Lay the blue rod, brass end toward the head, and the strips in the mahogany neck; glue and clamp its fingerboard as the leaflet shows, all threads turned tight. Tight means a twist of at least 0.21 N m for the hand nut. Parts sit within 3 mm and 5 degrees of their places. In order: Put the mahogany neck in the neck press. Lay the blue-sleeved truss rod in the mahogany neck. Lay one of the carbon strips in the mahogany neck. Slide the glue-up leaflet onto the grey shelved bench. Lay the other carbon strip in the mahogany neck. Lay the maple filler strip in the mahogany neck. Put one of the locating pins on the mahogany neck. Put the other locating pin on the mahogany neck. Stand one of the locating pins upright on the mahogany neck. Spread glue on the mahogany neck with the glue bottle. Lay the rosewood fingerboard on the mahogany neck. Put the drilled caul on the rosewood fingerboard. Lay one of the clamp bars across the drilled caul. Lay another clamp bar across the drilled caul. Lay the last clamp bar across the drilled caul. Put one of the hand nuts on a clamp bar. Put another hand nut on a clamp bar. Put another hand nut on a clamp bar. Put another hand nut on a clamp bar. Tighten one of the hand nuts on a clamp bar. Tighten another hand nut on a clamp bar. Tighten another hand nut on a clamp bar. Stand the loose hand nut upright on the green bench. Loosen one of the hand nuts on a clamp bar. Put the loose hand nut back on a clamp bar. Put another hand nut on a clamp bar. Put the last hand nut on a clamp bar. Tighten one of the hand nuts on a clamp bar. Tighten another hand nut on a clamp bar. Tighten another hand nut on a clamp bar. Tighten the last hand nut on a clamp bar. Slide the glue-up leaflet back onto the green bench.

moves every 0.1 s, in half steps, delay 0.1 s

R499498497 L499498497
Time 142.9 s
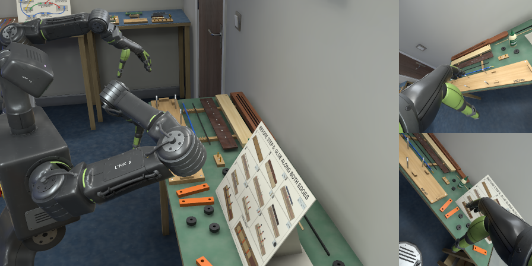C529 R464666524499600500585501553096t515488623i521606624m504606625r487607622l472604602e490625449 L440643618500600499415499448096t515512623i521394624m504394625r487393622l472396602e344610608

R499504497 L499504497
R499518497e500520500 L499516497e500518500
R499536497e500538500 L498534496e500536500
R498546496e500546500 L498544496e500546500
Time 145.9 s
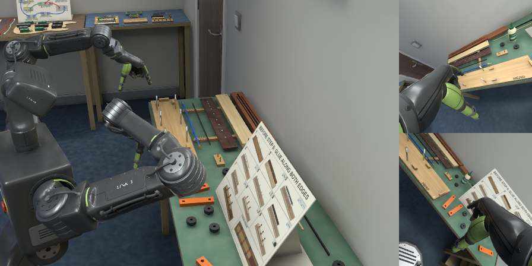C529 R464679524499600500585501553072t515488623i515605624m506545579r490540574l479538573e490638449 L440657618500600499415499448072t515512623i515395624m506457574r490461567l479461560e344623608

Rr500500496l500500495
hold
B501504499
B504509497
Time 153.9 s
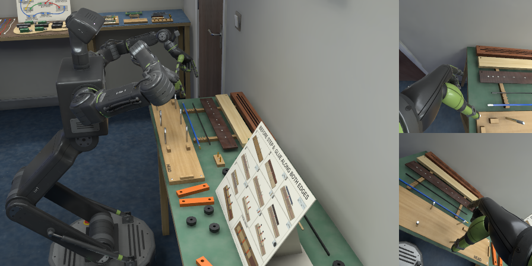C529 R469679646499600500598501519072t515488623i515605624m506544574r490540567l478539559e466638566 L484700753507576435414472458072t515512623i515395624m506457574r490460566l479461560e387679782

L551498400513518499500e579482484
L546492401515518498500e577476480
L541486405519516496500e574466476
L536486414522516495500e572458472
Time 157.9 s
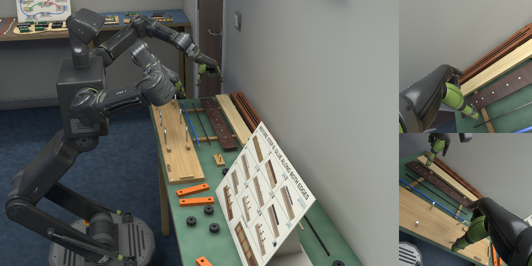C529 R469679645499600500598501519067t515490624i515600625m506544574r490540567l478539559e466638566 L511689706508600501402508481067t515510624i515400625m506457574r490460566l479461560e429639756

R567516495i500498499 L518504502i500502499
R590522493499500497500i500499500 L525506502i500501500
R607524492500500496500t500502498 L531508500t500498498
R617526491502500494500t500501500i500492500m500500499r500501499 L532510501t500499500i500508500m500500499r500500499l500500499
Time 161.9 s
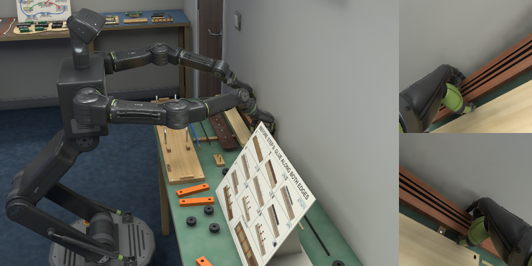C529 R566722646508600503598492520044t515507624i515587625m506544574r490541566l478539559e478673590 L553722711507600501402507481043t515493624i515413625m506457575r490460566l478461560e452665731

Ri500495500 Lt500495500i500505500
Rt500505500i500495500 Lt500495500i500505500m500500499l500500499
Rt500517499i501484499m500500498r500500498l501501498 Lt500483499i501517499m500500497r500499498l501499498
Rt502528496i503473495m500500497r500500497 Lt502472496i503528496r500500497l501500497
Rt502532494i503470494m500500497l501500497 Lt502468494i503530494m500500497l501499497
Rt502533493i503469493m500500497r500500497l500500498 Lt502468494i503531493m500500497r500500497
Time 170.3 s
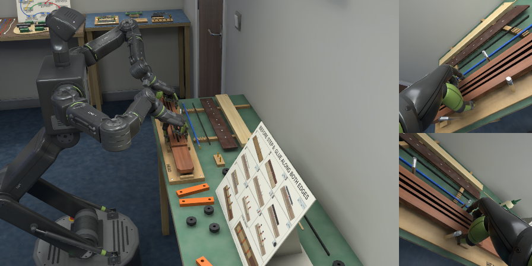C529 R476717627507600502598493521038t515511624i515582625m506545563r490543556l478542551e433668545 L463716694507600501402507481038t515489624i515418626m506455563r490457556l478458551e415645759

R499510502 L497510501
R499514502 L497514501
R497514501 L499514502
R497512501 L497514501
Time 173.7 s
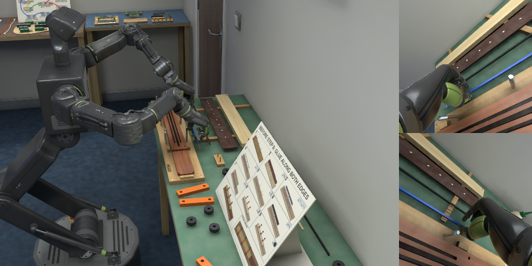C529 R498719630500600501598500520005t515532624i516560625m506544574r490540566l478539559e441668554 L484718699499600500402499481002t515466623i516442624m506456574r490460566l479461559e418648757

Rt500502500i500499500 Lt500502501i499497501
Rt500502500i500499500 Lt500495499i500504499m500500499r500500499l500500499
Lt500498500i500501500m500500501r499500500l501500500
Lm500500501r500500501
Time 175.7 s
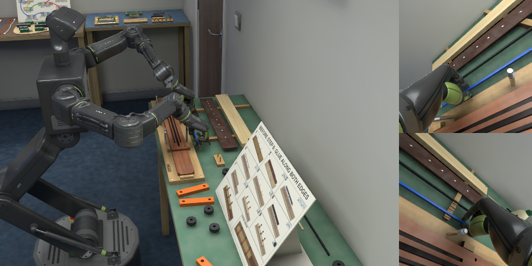C529 R498724631500600501598500520000t515538625i516556626m506544574r490541566l478539559e441670554 L484724699499600500402499481000t515463624i516444626m506456575r490460566l478461560e419652757

Rt501513495i502487495m500500498r500500498l501500498 Lt501492497i502510496m500500498r500500498l501500499
Rt502520491i504480491m500500497r500500497 Lt502483493i503517492m500500497r500500497l501500497
Rt502522490i504480490m500500497l501500497 Lt502479491i504521490m500500497r500500497
Rt502522491i504478490m500500497r500500497 Lm500500497r500500497l501500497
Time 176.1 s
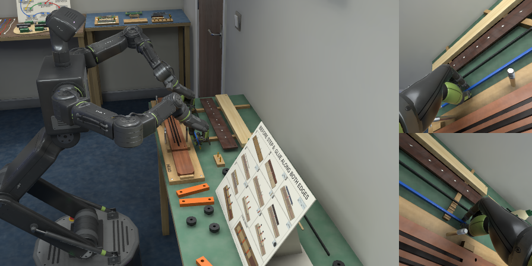C529 R498724631500600501598500520000t515539624i516555626m506544572r490541564l479539558e441670554 L484724699499600500402499481000t515462624i517446625m506456573r490460565l479461559e419652757

Rm500500497r500500497l501500498 Lt502480492i504520491m500500497r500500497
Rm500500497r500500497l500500498 Lm500500497r500500497l500500498
Rm500500497r500500497l500500498 Lm500500497r500500497l500500498
hold
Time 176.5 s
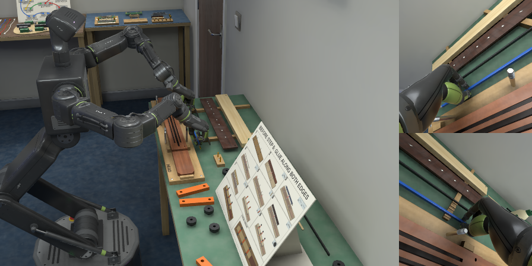C529 R498724630500600501598500520000t515540624i517555626m506544568r490540561l479539555e441670554 L484724699499600500402499481000t515461624i516446625m506456569r490460561l479461555e419652757

R497496501m500500497r500501497l500501498 L497496501m500500497r500499497l500499498
R497488501 L497488501
R497476501m500500497l500501498 L497476501m500500497l500499498
R497462501t502521492m500501498r499501498l500501499 L497462501e493476500
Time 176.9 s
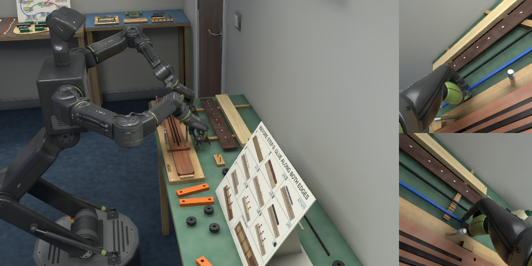C529 R498723630500600501598500520000t515540624i517555626m506544565r490541558l479540552e441670554 L484723699499600500402499481000t515461624i516446625m506456566r490459558l479460553e419651757

R497446501 L497446501m500499498r500499499l500499499e488466500
R497426501 L497426501
R488414500498500499500 L488416500498500499500
R459430493496500500500 L459430493497500498500m500500499r499499499l500499499
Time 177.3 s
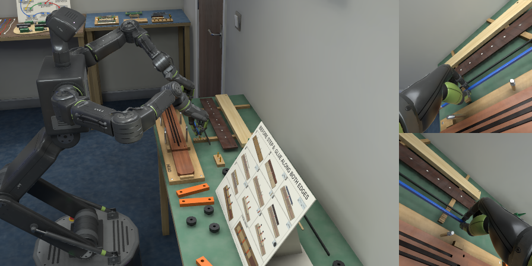C529 R498710630500600501598500520000t515540624i517555626m506545563r490542556l478541551e441666554 L483710699500600500402499481000t515461624i516446625m506455564r490459557l478459552e417645757

R428458487491498499500e480474480 L428458487494500498500
R411482484489498498500e476482475 L409486483491500499500e470486526
R411500484491500499500e477492476 L412508482489500498500e476496523
R438516489493500500500 L439534488
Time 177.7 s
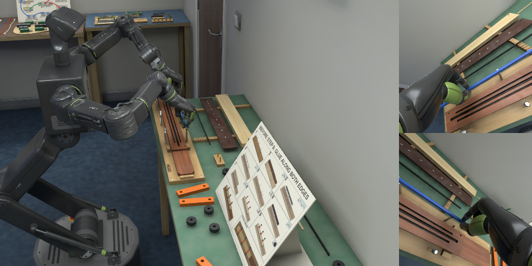C529 R483702627502600495598499521000t515540624i517555626m506545563r490542556l478541551e437660550 L468703696501600495402500481000t515461624i516446625m507455563r490458556l478458551e410640761

R472524496 L471552494497500501500
R493524500 L491548499
R497514501 L497528501499500502500
R496506500 L497510501
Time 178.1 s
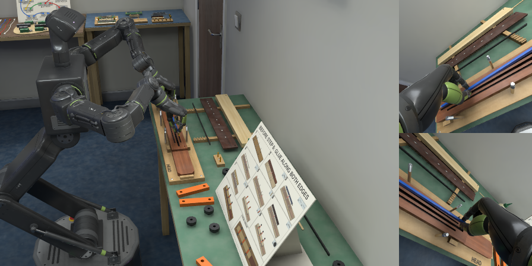C529 R477707626502600493598500521000t516540624i517555626m506545563r490542556l478541551e435661548 L463712695501600493402500480000t515461624i516446625m507455563r490458556l478458551e411644763

hold
L496498500
hold
hold
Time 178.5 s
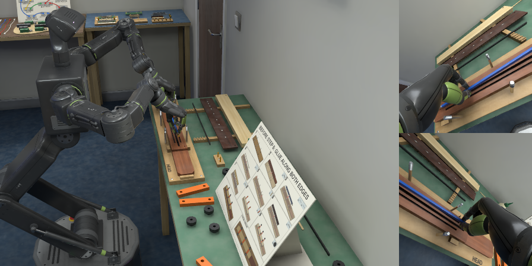C529 R477708625502600493598500521000t516540624i517555626m506545563r490542556l478541551e435662548 L462713694501600492402499480000t515461624i516446625m507455563r490458556l478458551e411645763

hold
R499502502 L499502502
R497504501 L499506502
R497504501
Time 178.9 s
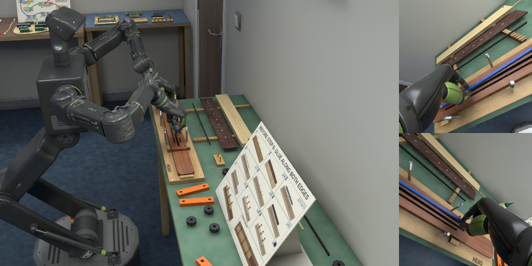C529 R477708625501600492598500521000t516540624i517555626m506545563r490542556l478541551e435662548 L462714695501600492402499480000t515461624i516446625m507455563r490458556l478458551e411645763

L498502499
R497500501
L499500502
L499500502498502499500
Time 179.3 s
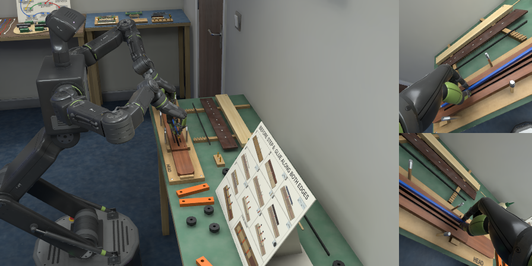C529 R477709625501600492598500521000t516540624i517555626m506545563r490542556l478541551e435662548 L462715694501600492402499480000t515461624i516446625m507455563r490458556l478458551e412646763

R499498502 L499500502
R499500502 L499500502500500500500
L498500503
R496500502
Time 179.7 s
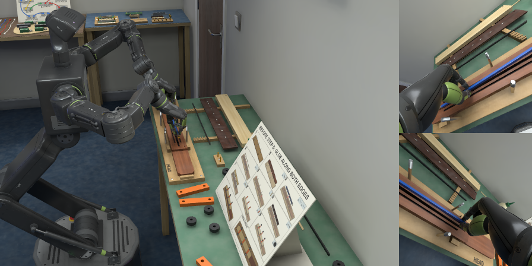C529 R477710625501600492598500521000t516540624i517555626m506545563r490542556l478541551e435663548 L463715695501600492402500481000t515461624i516446625m507455563r490458556l478458551e411646764

hold
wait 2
R498498503t503520491r500501500l500501499 L498498503
R498498506 L496498507t502485495i503515494r500499500
R498498506 Lt501495498i501505498
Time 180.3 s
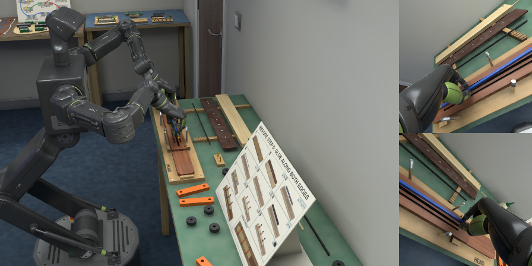C529 R477710626501600493598500521000t516540624i517555626m506545563r490542556l478541551e435663548 L463715695501600492402500481000t515461624i516446625m507455563r490458556l478458551e411646764

L498498503t500501500i500499500r500501500
Lt500503500i499497500r500501500
Lt500505500i499496500
Lt500507500i499494499m500501505r500501504l501502503
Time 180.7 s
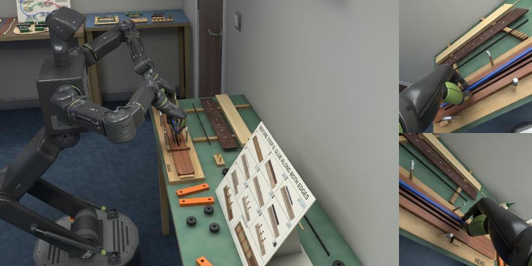C529 R477710627501600492598500521000t516540624i517555626m506545563r490543556l478542551e436663549 L462715696501600492402500481000t515463624i516443626m507455563r490458556l478458551e411647764

Lt500504501i499495500m500501504l500501503
Lm500501507r500501507l501502506
R497498501 Lm500500504l500501504
R497504501503500499500 L497494501m500499504r500500504l500500503
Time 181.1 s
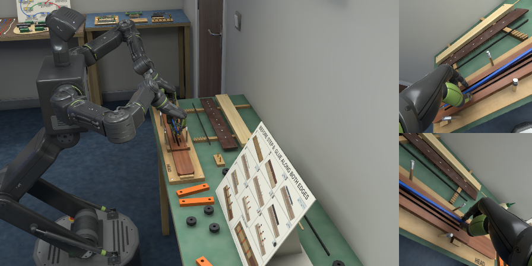C529 R477710627501600492598500521000t516540624i517555626m506545563r490543556l478542551e436663549 L462715696501600492402500481006t515468625i515438625m507456568r490460561l478460554e411647764

R498514499 L497492501m500500502r500500502l500500502
R497520498504500500500 L497488501t500501500m500500502r500500502
R497520498506500502500 L497488501m499500502
R498520499506500502500 L497488501m499500502l501500501
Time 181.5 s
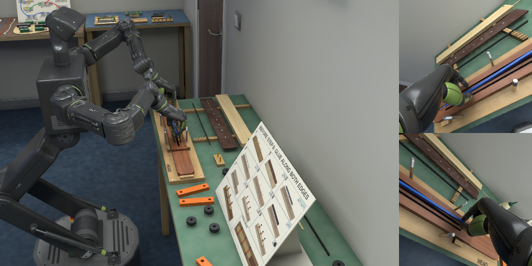C529 R477713626501600495598500521000t516540624i517555626m506545563r490543556l478542551e435664548 L462714696501600492402500481007t515468625i515437626m507456572r490460565l478460558e410646765

R498518499504500500500t501515495i502483493 L498490499m500500502e498486496
Rt500505498i500494498 L500492500e499490497
Rt500499500i500501500 Ll500501501
Rt501497500i501503500
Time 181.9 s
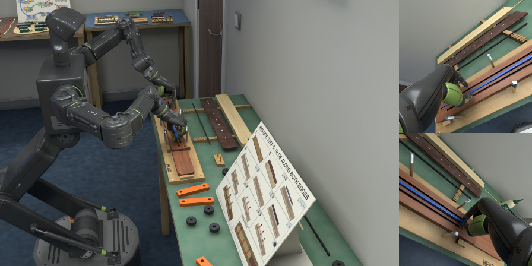C529 R477717626501600498598500521000t516539624i516555626m506545563r490543556l478542551e434666546 L462712695501600492402500481007t515469625i515438626m506456574r490460566l479460559e410644764

Rt501496500i501505500
Rt500493500i499507500m500498503r500499502l501498504
Rt499493500m500499504r500498506l500499503
Rt499492500m500499508r500498506l501498506
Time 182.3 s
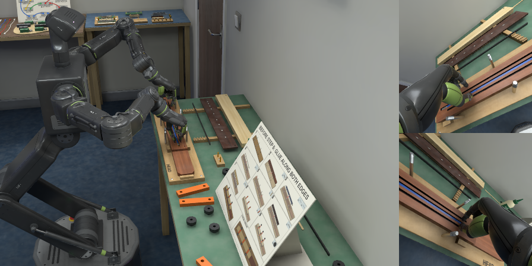C529 R477717626501600498598500521001t516536624i517559625m506544564r490542557l478541551e434666546 L462712696501600492402500481007t515469625i515438626m507456574r490460566l479461560e410644764

Rt499494500i498504500r500500502l500499503
Rt499496500m500501504r500500502
Rt499501500m500500502r500500502l500500502
Rt500503500m500500502
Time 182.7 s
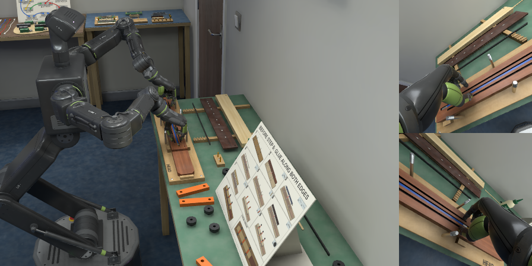C529 R477716626501600498598500521010t515528624i515563625m506544572r490541562l478539556e434666546 L462712696501600492402500481007t515469625i515438626m507456574r490460566l479461560e410644764

Rt500505499i500497499r500500503l501500503
Rt501511497i501490497m500500499r500500499l501500500 L497498501t500497499i500502499
R499490502t502517495i503483495m500500497r500500497l501500497 L497492501t500493498i501506498m500500499r500500499l500499499
R499474502t502517494i503484494m500500497r500500497l501500497 L497482501t500499500i500501500m499500500r500500501l501500500
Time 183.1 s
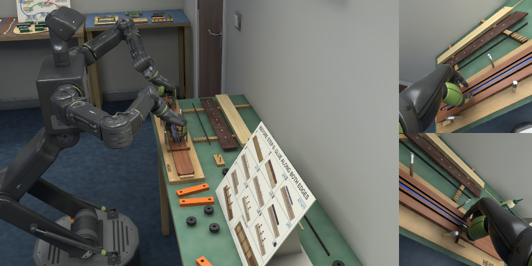C529 R477717626501600498598500521003t515534623i516559624m506543573r490541565l479539559e434666546 L462712696501600492402500481007t515469625i515438625m507456574r490460566l479461560e410644764

R502452501i502489496m500500497r500500497l501500498 L502468501t500497499i500502499r500500499l500500499
R511438502t499493502i498507502m500500504r500500504l500500503 L512458503t501494498i501506498m500500497r500500498l500500498
R544448509t500500501i500500501m500500502r500500502l500500502 L544464509503500499500t501490497i502509497r500500497l501500497
R579468517502500501500t499492503i498508503m500500503r500500504l500500503 L578478516506500502500i501507498m500500497r500500497l501499497e518496478
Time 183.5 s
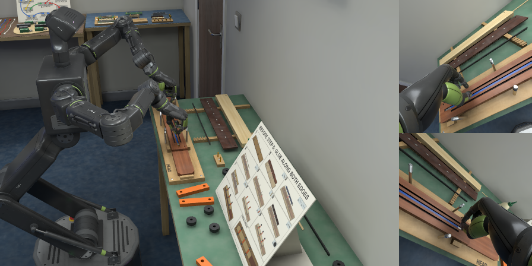C529 R478708626501600498598500521000t516541621i517553622m507543570r490540562l479539556e434663547 L464707696501600492402500481000t516463623i516443624m506456573r490460565l478461559e409642764

R598486521i499506502m500500502 L597492519508500503500t500496499i500503499m500500497r500500497e529500469
R600496521503500499500 L600500518507500500500t499508503i498493503m500501503r500500502l500500502e534506465
R593512518 L594512517507500500500r500499503l500501503e537516464
R580530515503500499500 L580526515506500499500t499507502i499494502e536526466
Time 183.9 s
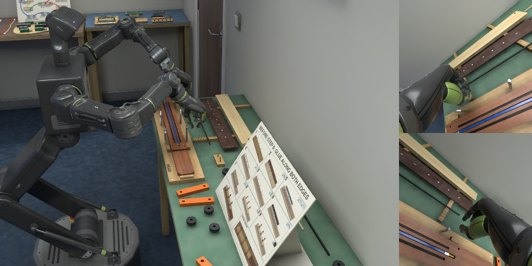C529 R498704631500600499598501521003t515534624i516560625m507543574r490540566l479539559e441662555 L483704699500600497402499481000t516460623i517446623m506456570r490460562l479460556e414642758

R549550509 L547548511m500499502r500500502l500500502e527532479
R517562503 L516562505501500498500m500499501
R500550500 L499552502
R496532500 L496532500
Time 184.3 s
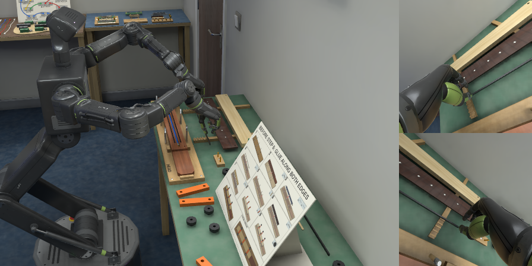C529 R509714633499600500598501521004t515533624i516561625m507543575r490540566l479539559e445666560 L495714702499600499402499481004t515467625i516440625m506456574r490460566l479461560e420648754

R497514501
L497502501
R497498501
L497500501
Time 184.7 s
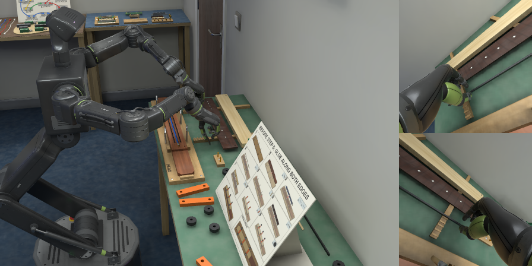C529 R509718633500600501598500521004t515533624i516561625m507543575r490540566l479539559e445668560 L495718702500600499402500481004t515467625i516440625m506456574r490460566l479461560e421650754

hold
hold
R497508501 L497508501
R499518502 L497518501
R499524502 L499524502
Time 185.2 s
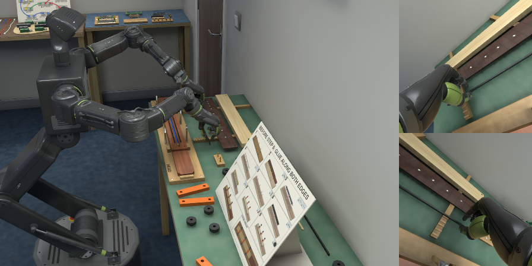C529 R509720633500600501598500521004t515533624i516561625m507543575r490540566l479539559e445668560 L494720702500600499402499481004t515467625i516440625m506456574r490460566l479461560e421651754

R499520502 L499522502
R497512501 L497514501
hold
hold
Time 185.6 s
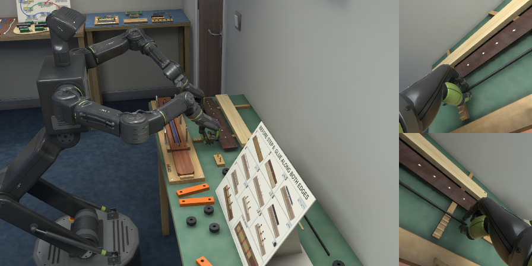C529 R509724633500600501598500521004t515533624i516561625m507543575r490540566l479539559e445670560 L495724702500600499402499481004t515467625i516440625m506456574r490460566l479461560e422653754

Rt500505500i500496500 Lt500494500i500505500
hold
Rt500505500i500495500 Lt500494500i500505500
Rt500504500i500495500 Lt500494500i501506500
Rt500504500i500495500 Lt500498500
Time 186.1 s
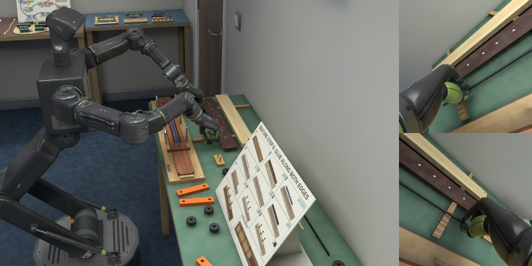C529 R509724633500600501598500521000t515538624i516557626m507543575r490540566l479539559e445670560 L495724702500600499402499481000t515462625i516444626m506456574r490460566l479461560e422653754

Rt500502500i500497500 Lt501491497i502509497m500500499r500500499l500500499
Rt501508497i502492496m500500499r500500499l500500499 Lt502483493i503516493m500500497r500500497l501500497
Rt502515494i503484493m500500497r500500497l500500497 Lt503478490i504521489
Rt503521491i504479490 Lm500500497r500500497l501500497
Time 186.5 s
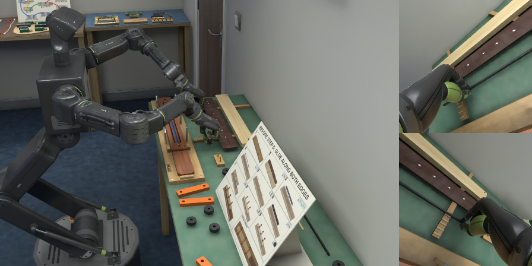C529 R509724633500600501598500521000t515539625i516554626m507543574r490540566l479539559e445670560 L495724702500600499402499481000t515460625i517446626m506456573r490460565l479461559e422653754

Rm500500497r500500497l501500497 Lt502479491i504523490m500500497r500500497l501500497
Rm500500497r500500497l501501498 Li504522490m500500497r500500497
Rm500500497l501501498 Lm500500497r500500497l500500498
Rm500500497r500500497l500500498 Lm500500497r500500497l500500498
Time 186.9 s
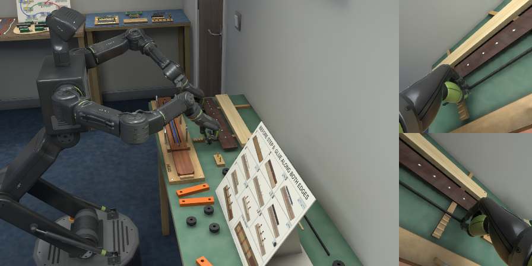C529 R509724633500600501598500521000t515541624i517554625m507544570r490540562l479540555e445670560 L495724702500600499402499481000t515459624i516446626m506456569r490460561l479461555e422653754

R499496502 L498496499
R497486501m500500497r500501497l500500498 L498486499m500500497r500499498l500499498
R497472501 L497472501
R496452502m500500497l500501498 L497452501t503479491m500500497e495474497
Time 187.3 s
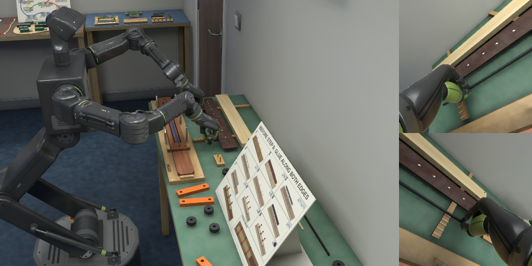C529 R509723633500600501598500521000t515541624i516554625m507544567r490540559l479540553e445670560 L495723702500600499402499481000t515459624i517446626m506456566r491460558l479460553e422653754

R496434502m500500497r499501498 L497434501m500499498r499499499l500499499e489462498
R487416499498500499500 L487416499
R470410495e491458492 L468412494498500499500
R435436490494500498500m500501499r500502499l500501499e481464478 L435438487496500500500r500499499l500499499
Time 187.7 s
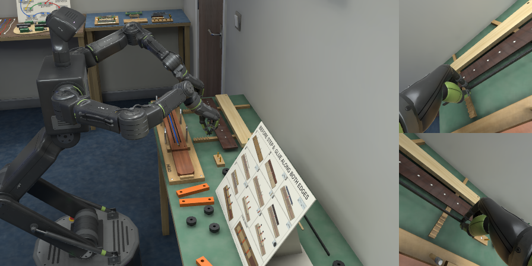C529 R508710632500600500598500521000t515541624i516554625m507544564r490542556l478541551e445665560 L494710701500600499402500481000t515459624i517446626m506455563r490459557l478459551e419646754

R404474484491500499500 L406474481493500500500
R390496480491500499500 L391496478491500499500
R396502482493500500500 L395508479491500499500e469492530
R423518487496500500500 L422534484
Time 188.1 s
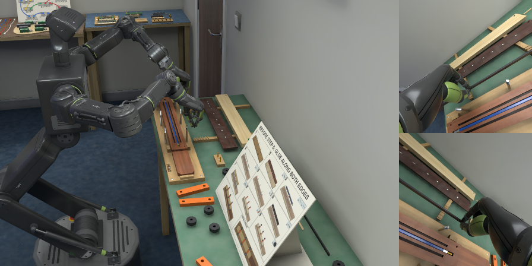C529 R491702628502600495598499521000t515541624i516554625m507545563r490543555l478542550e439660553 L476702698501600495402500481000t515459624i517446626m506455563r490458556l478458550e412641760

R457530494497500501500 L456558491497500501500
R482530498 L482556495
R494520501 L494538498
R496508502 L497516501
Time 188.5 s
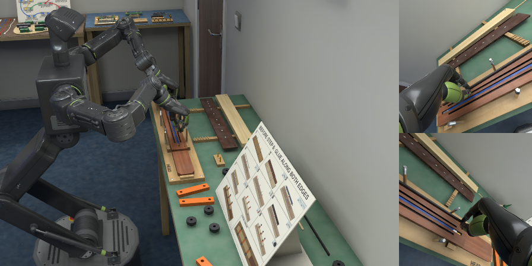C529 R480707626502600493598499520000t515541624i516554625m507545563r490543555l478542550e436662549 L465712695501600493402500480000t515459624i517446626m506455563r490458556l478458550e411644763

hold
hold
R497498501
hold
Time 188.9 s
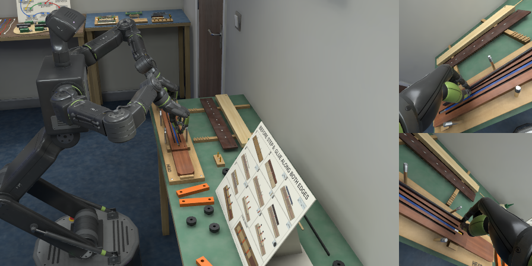C529 R480708626502600493598500520000t515541624i516554625m507545563r490543555l478542550e436662549 L465714695501600493402500480000t515459624i517446626m506455563r490458556l478458550e412645763

hold
hold
R497502501 L497502501
R499506502 L497506501
R499506502 L497506501
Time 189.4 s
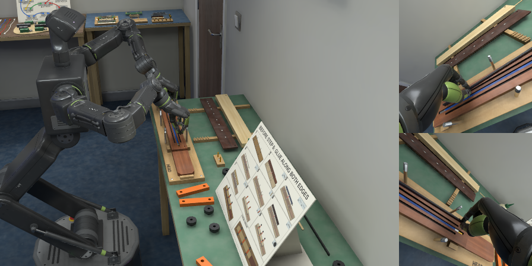C529 R480709626502600493598500520000t515541624i516554625m507545563r490543555l478542550e436662549 L465714695501600493402500480000t515459624i517446626m506455563r490458556l478458550e412645763

L497504501
R497500501
L500500500t504479492i504523490r500499500
hold
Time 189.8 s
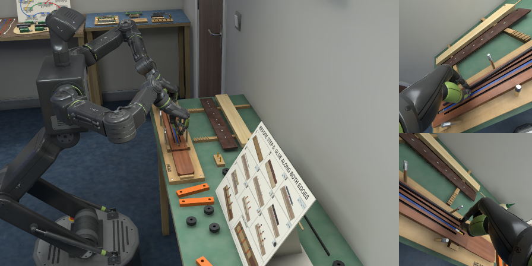C529 R480710626502600493598500520000t515541624i516554625m507545563r490543555l478542550e436663549 L465715695501600493402500480000t515459624i517446626m506455563r490458556l478458550e412646763

hold
R499500502 L499500502
R498500503 L498500503
hold
hold
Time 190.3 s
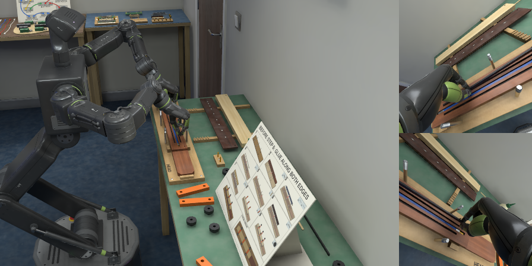C529 R480710626502600493598500520000t515541624i516554625m507545563r490543555l478542550e436663549 L465716695501600493402500480000t515459625i516446626m506455563r490457556l478458550e412646763

L497498501
hold
L497498501
R498498503 L498498503
R496500507 L496500507t503483494i503517493
Lt501494498i501506498
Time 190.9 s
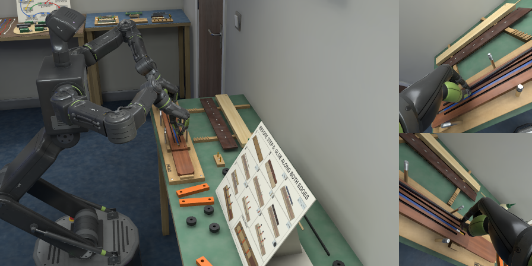C529 R480710627502600493598500520000t515541624i516554625m507545563r490543555l478542550e436663549 L465716696501600493402500480000t515459625i516446626m506455563r490457556l478458550e412646763

R498498503 Lt500501500i500499500
Lt500503500i500497500
Lt500505500i499496500
Lt500510499i499492499m500502503r500502503l500502504
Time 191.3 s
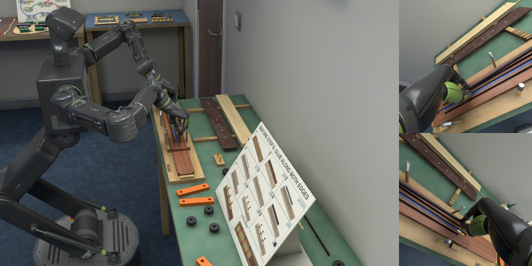C529 R480710627502600493598500520000t515541624i516554625m507545563r490543555l478542550e437663550 L465716696501600493402500480000t515462625i516443626m506455563r490457556l478458550e411647764

Lt500507500m500501504r500502506l500501503
Lt500504500i500496500m500501508r500501504l501502506
L499496502r500500502l501501503
R498504499502500501500 L499494502i500501500m500500503r500500502
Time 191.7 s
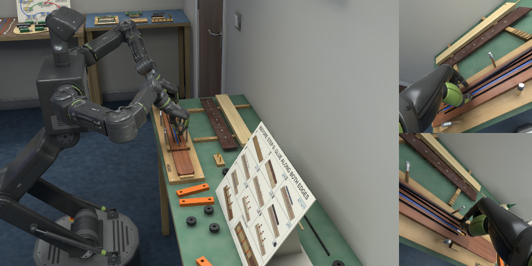C529 R480710627502600493598500520000t515541624i516554625m507545563r490543555l478542550e437663550 L465716696501600493402500481008t515469625i515436626m506457569r490459561l478460555e411647764

R498512499 L497490501m500500502l500500502
R497518498504500500500 L497488501m500500502r500500502
R497520498506500502500 L497488501r500500502
R498518499506500502500 L499490502m500500502r500500502l500500502e497488498
